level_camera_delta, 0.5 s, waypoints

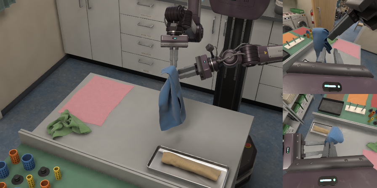R 123 846 1265, -3 81 -58, -100 0 5, 3. L 156 891 1262, -94 35 0, 0 0 100, 25. Base. Camera 2069, -1 62 78, 100 1 0

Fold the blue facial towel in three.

R500500500500500500502 L500500500500500500499 B500500500
